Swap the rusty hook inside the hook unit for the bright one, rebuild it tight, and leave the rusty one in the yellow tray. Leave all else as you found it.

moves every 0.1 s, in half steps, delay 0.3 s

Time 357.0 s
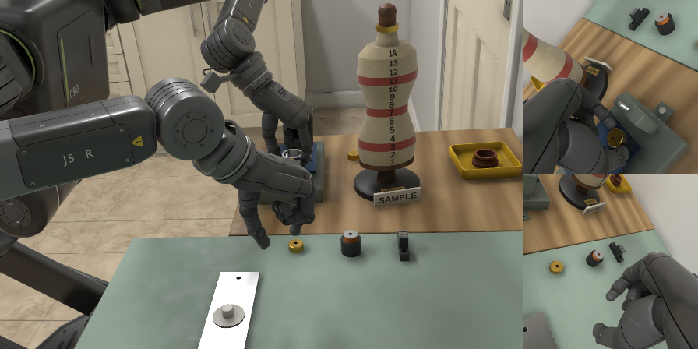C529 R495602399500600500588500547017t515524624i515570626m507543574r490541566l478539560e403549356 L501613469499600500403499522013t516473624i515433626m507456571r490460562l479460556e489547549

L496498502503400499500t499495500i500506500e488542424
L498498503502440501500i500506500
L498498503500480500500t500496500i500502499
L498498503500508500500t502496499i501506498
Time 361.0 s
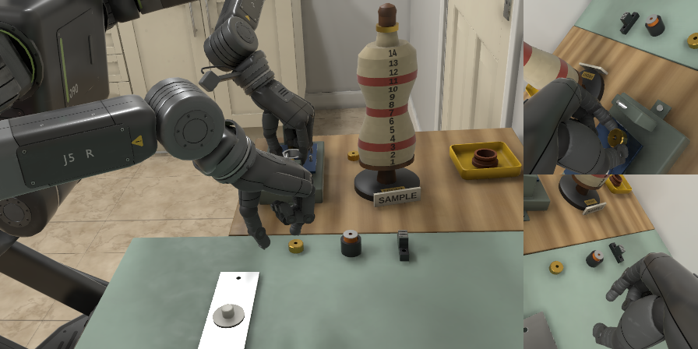C529 R495602399500600500588500547017t515524624i515570626m507543574r490541566l478539560e403549356 L501613469500600501424499565008t516470624i516437626m507456567r490460559l479460554e487543563

L499498502499492502500t499503500i499499500r500500501
L499500502499454502500t500503500i500498500
L499498502500418500500
L500498500500388500500t500501500
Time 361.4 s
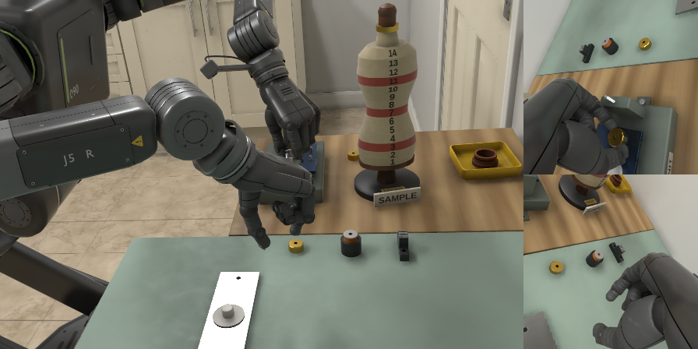C529 R495602399500600500588500547017t515524624i515570626m507543574r490541566l478539560e403549356 L501613469500600500447500585011t516472624i515435626m507456568r490460560l478460554e487543566

L500498500501376498500e513512400
L500498500501370498500t499499500i500499499m500500502r500500502l501500502
L499498502501370498500e500516382
L498498503500370500500i500499500m500500502l500500502
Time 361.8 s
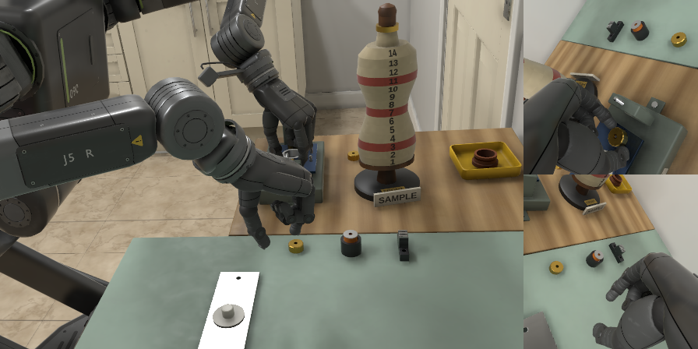C529 R495601400500600500588500547017t515524624i515570626m507543574r490541566l478539560e403549356 L501613469499600500411499545014t516474624i515434626m507456569r490460560l478460554e489546555

L496498502500372500500m500500504r500500504l500501504
L496498502502394501500t500496500i500504500
L496498502503432499500t499500500i500505500
L498498503503468499500i500505500
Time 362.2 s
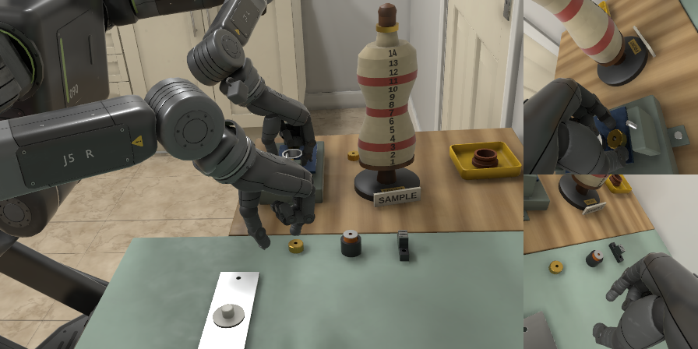C529 R495601399500600500588500547017t515524624i515570626m507543574r490541566l478539560e403549356 L501613469500600499407499464014t515474624i515433625m507456571r490460562l479460557e488551536

Lt501502500i501505500
Lt502497500i500503499
Lt502491499i501507498m500500499r500500498l500500498
L498498499t502486497i501512496m500500497r500500497l501500497
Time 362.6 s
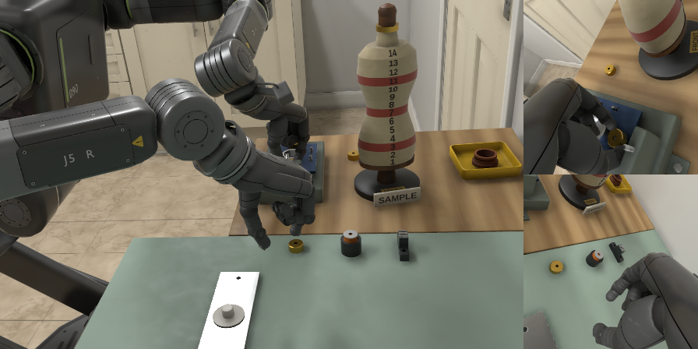C529 R495602399500600500588500547017t515524624i515570626m507543574r490541566l478539560e403549356 L501613469500600500429500430011t513472624i515437626m507456574r490460566l479461560e487554529

Lt501493498i501507498
L499498502500508500500t501495498i501506498m500500497r500500497l501499497
L499498502500524500500t502496499m500500497r500500497e504486512
L499498502500564500500m500500497l500500498e507456538
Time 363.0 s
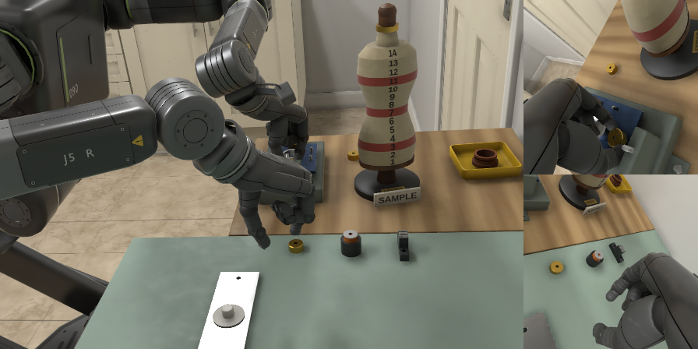C529 R495602399500600500588500547017t515524624i515570626m507543574r490541566l478539560e403549356 L501613469500600500429500429008t514470624i515438625m507456572r490460564l479461558e487554529

L499498502499600502500t501495499m500500497r500499497l500500498
L499496502499624502500
L498498503499628502500m500500497
L499498502498628499500r499499499l500499499
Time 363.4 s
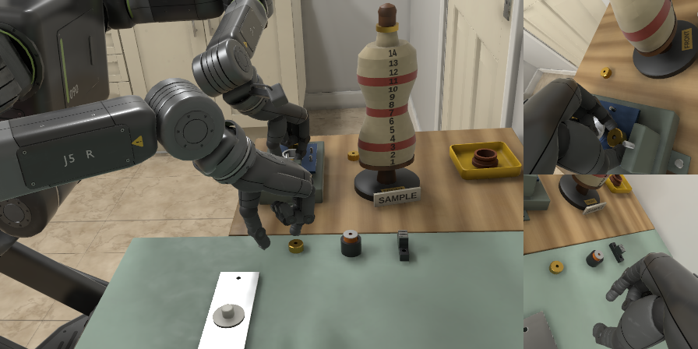C529 R495602399500600500588500547017t515524624i515570626m507543574r490541566l478539560e403549356 L501613469500600501414500450009t515471624i515437625m507456569r490460561l479460555e488548535

L499498502498628499500t499493498i501507498r499499499l500499499e494492609
L498498503498620499500t499491498i501508498m500499498r500499498l500499498
L498498503500612500500i501509498
L499498502500586500500t500496499i501504499m500500499r500500499l500500499
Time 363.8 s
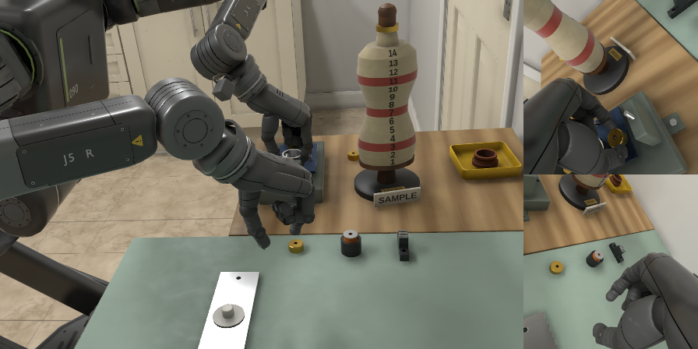C529 R495602400500600500588500547017t515524624i515570626m507543574r490541566l478539560e403549356 L501613469499600501404499529009t516471624i515438625m507456566r490459559l479460553e489546556

L501496503497554501500t500501500i500501500m500501501r500500501l500500501e494490525
L501498503497520501500t500502500i500499500
L501498503499496502500t500502500r500500501
L499498502502458501500e506518483
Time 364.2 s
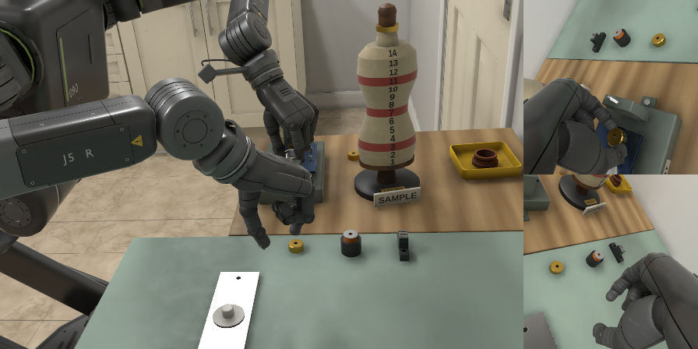C529 R495602399500600500588500547017t515524624i515570626m507543574r490541566l478539560e403549356 L501613469500600501443499582009t516471624i515437625m507455564r490458557l478459552e487545566

L497498501500420500500
L497500501500390500500
L500498500498376499500i500500499e512510404
L499498502500372500500
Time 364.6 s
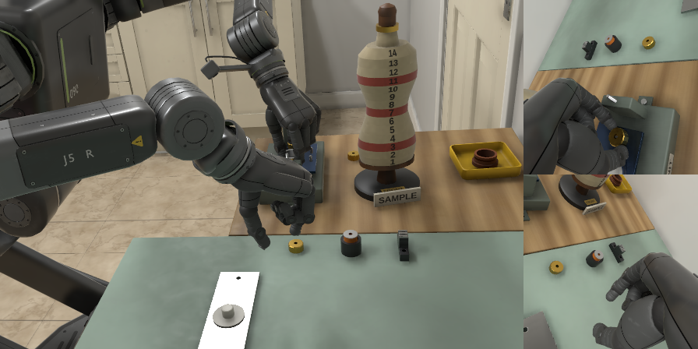C529 R495602399500600500588500547017t515524624i515570626m507543574r490541566l478539560e403550356 L501613469500600501435499576012t516473624i515436626m507456565r490458558l478459553e487547564

L499496502501370498500
L499496502501370498500e495526384
L499498502503370499500
L496498502503392499500t499496500i500502501m499500509r500501508l501502507
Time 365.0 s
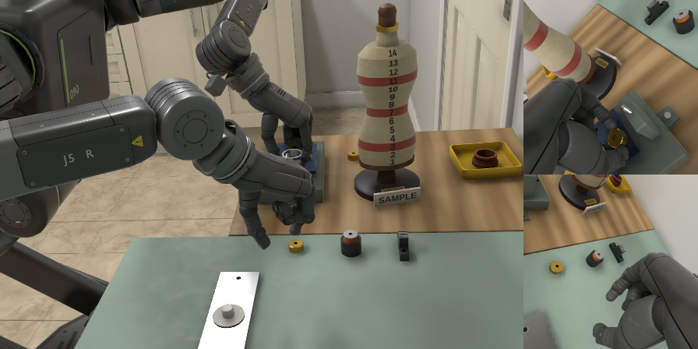C529 R495602399500600500588500547017t515524624i515570626m507543574r490541566l478539560e403550356 L501613469499600499400499507012t516473624i515436625m507456565r490458558l478459553e489550546

L496500502502428501500
Lt499496500i500503500
L499498502500500500500t501498500
L499498502500536500500t502493498i501508497m500500499r500500499l500500499e504476517
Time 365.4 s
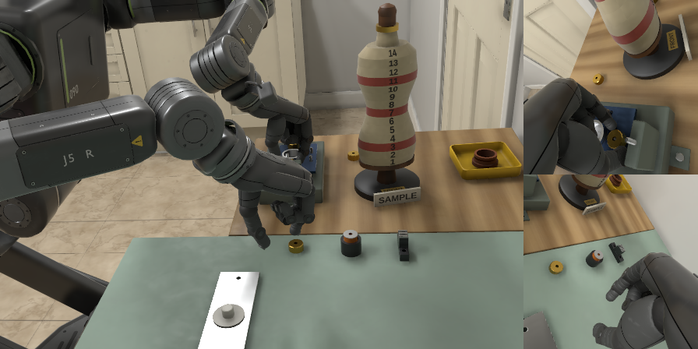C529 R495602399500600500588500547017t515524624i515570626m507543574r490541566l478539560e403549356 L501613469500600500423500436010t515471624i515436625m507457570r490459562l479460556e487556530

L499498502500578500500t503488496i502512496m500500497r500500497l500500497e509454550
L499498502500612500500t501493498i501507498l501500497
L498498503500628500500t501495499i501504499m500500497r500500497
L498498503500630500500t500494499i501505499m500500497r500500497l501499497
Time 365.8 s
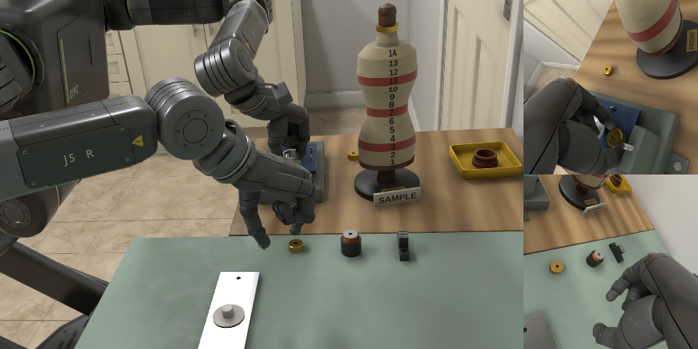C529 R495602399500600500588500547017t515524624i515570626m507543574r490541566l478539560e403549356 L501613469500600500419500441009t515470624i515437625m506456573r490459565l479461559e488552533

L499498502500628500500m500500497
L499496502498624499500t499493498i501507498m500500497r500500497e491494605
L499496502498618499500t499491498i501508498m500500497r500500497l500500498
L498498503497604501500t499493498i501506498m500500498r500500498
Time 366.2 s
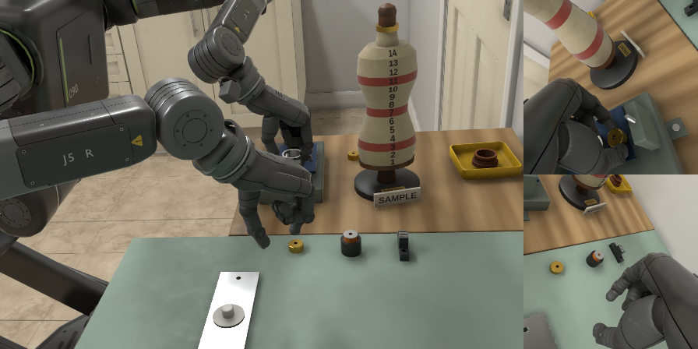C529 R495602400500600500588500547017t515524624i515570626m507543574r490541566l478539560e403549356 L501613469499600501402499518009t517470624i516437625m506456569r490459561l479460555e489548553

L499498502497574501500t499498500i500502500m500500501r500500501l500500501
L501498503497540501500t499501500i501500500m500500502
L501498503500510500500t499503500i500499500e499492502
L500498500500482500500i500498500e503504492
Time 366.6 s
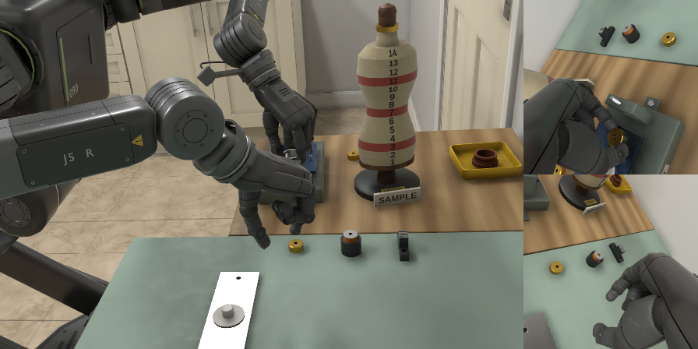C529 R495602399500600500588500547017t515524624i515570626m507543574r490541566l478539560e403549356 L501613469500600501438499579008t517469624i515437625m506456566r491460559l479460553e487547567

L498498499502442501500e509528475
L497500501499408502500
L499498502500386500500
L501496503501380498500t499500500m500500502r500500502l500500501e511512403
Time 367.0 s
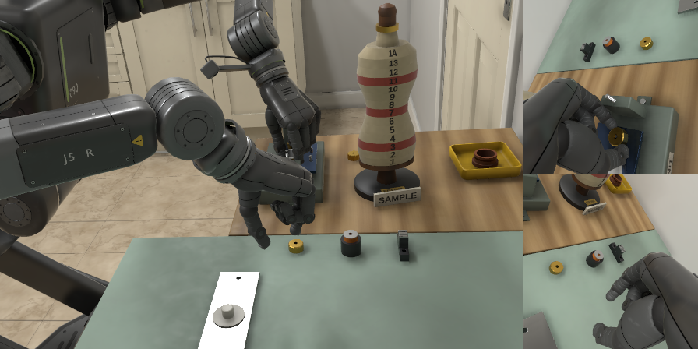C529 R495602399500600500588500547017t515524624i515570626m507543574r490541566l478539560e403549356 L501613469500600500441500581012t517473624i516435625m506456568r491459561l479460555e487548566

L499496502501378498500e506502388
L499496502501388498500t498497500i500503500m500501506r500500505l500501505e500498394
L499498502501418498500t499496500i500505500l500501504
L499498502501454498500t499495500i500505500
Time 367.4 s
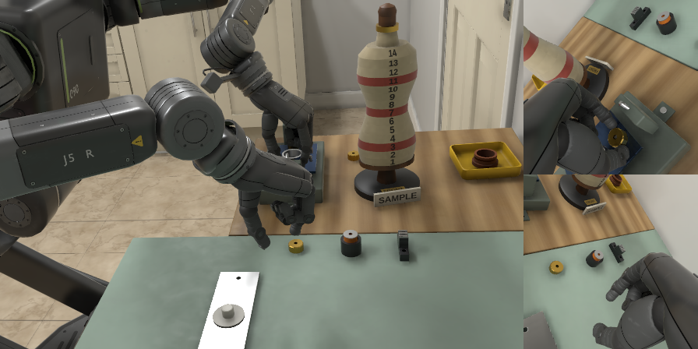C529 R495601399500600500588500547017t515524624i515570626m507543574r490541566l478539560e403549356 L501613469499600500403499523013t516473624i515434626m506456569r491459562l479460555e489552551

L498498503500488500500t500499500i500502500
L498498503500518500500t501494498i501506498m500499499r499500499l500500499
L498498503500558500500t502488497i502511496m500500497r499500497l501500497e503484549
L499498502500592500500t502485496i502514495
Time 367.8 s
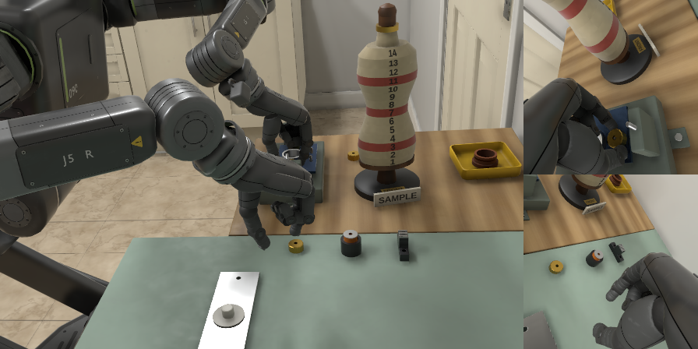C529 R495602399500600500588500547017t515524624i515570626m507543574r490541566l478539560e403549356 L501613469500600500403500476010t514472625i515437626m506457574r491459566l479461560e489553541

L499498502500614500500t501486496m500500497r500500497l501499497e498480598
L499498502500618500500t499486496i502514496m500500497r500500497l501499497
L499498502500618500500t497486496m500500497
L499498502498610499500t497490497i502510497l500500499e487490574
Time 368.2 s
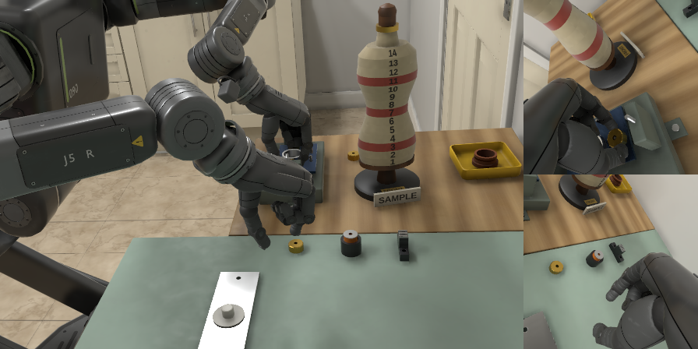C529 R495602399500600500588500547017t515524624i515570626m507543574r490541566l478539560e403549356 L501613469500600500401500515008t518470624i516438625m507457572r490460563l479461557e489550553

L499498502497582501500t499497499i501504499m500500501r500500501l500500501
L501496503498548499500t499501500i500500499m500500502
L501496503500520500500t499502500i500499500
Lt498502500i500498500
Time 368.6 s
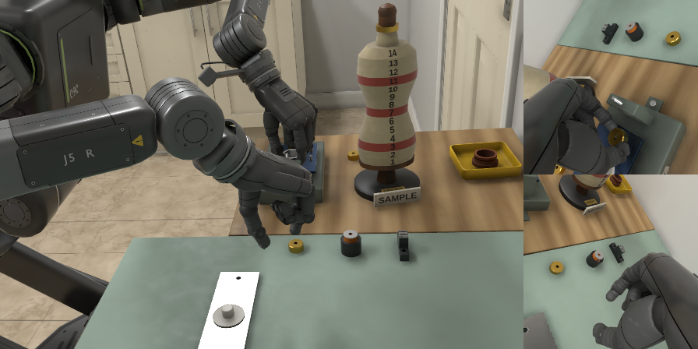C529 R495601399500600500588500547017t515524624i515570626m507543574r490541566l478539560e403549356 L501613469500600501437499578007t519469624i516438625m507457569r490460561l479460555e487548566

Lt499502500
L497498501
Lt499500500i500498500
L497498501498490499500
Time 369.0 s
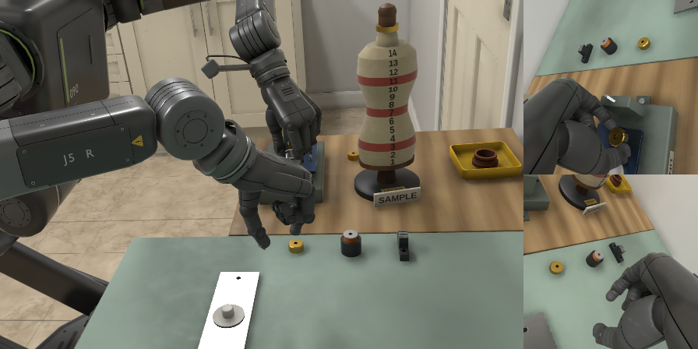C529 R495602400500600500588500547017t515524624i515570626m507543574r490541566l478539560e403549356 L501613469500600501448499586011t519473624i515436625m507456571r490460562l479460556e487548568

L499498502500472500500
L499498502500442500500i499498499
L499498502500412500500r500500501e511506448
L497498501498412499500t497495500i500504500m500500503r500500504l500501504
L499498502498434499500i500502501
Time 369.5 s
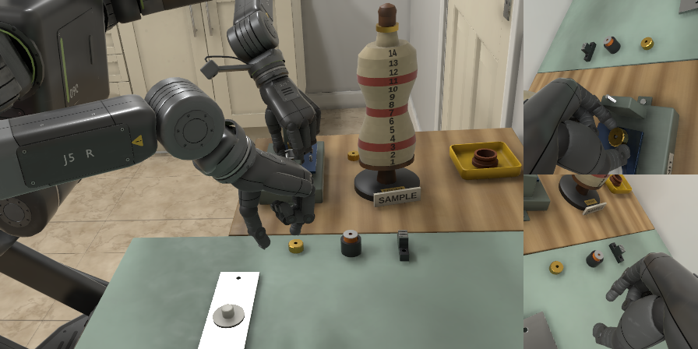C529 R495602400500600500588500547017t515524624i515570626m507543574r490541566l478539560e403549356 L501613469500600500439500579012t518473624i516435625m507456571r490460562l479460556e487549566

L499498502t497500500i500503501
L501498503500496500500t499501500i500502500
L501498503503524499500t501491498i502508498m499500500r500500499l500500499
L498498503503554499500t502481494i503516494m500500497r500500497l501500497e494490536
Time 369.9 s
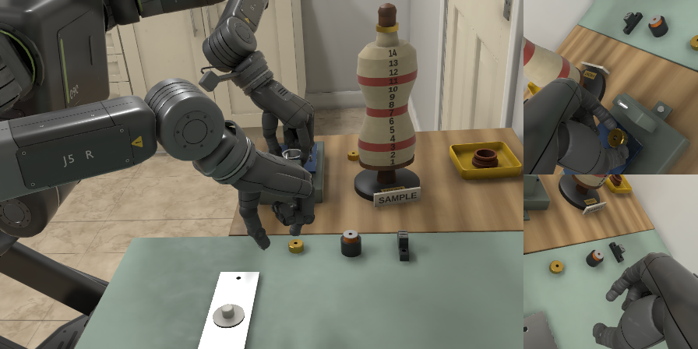C529 R495602399500600501588500547017t515524624i515570626m507543574r490541566l478539560e403550356 L501613469500600499409500542010t515471625i515436626m507457573r490460565l479461559e489550558

L498498503500576500500t503474491i504521491
L499498502499588502500t501476492m500500497r500500497l501499497
L500496500497572501500i503521492m500500497r500500497l501499497
L498496499498542499500t497478492m500500497e496490514
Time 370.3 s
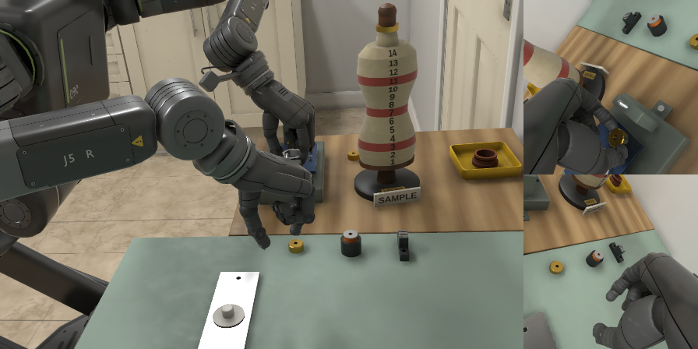C529 R495601399500600500588500547017t515524624i515570626m507543574r490541566l478539560e403549356 L501613469500600501419499559008t517470624i516438625m506456572r490460564l479461558e488549563

Lt496478492m500500497r500500497l500500498
Lm500500497l500500498
Lt495478492m500500497r500499497l500500498
R502498504498502499500t500503500i500496500 Lt496483494i503516494
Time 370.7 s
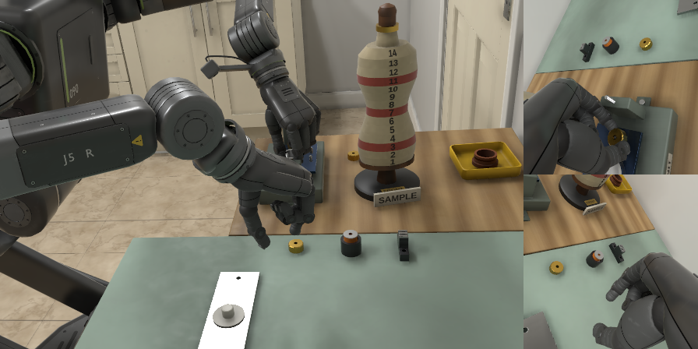C529 R495601399500600500588500547017t515524624i515570626m507543574r490541566l478539560e403549356 L501613469500600500448500585007t520469624i515438625m507456569r490460561l479460554e487548568

R515502509498508499500t500504499i500495499 Lt499494499i501505499m500500501r500500501l500500501
R534506517500516500500t501511497i502488497m500500498r500500498l501500498 L501496503t500501500i500499500m500500502
R559514527500524500500t500502500i500497500m500500501r500499500l501500500e565482512 Lt500501500i500499500
R578518534500532500500t501508498i501492498m500500499r500500499l500500499e586474521 L501492503t499502500i500498500
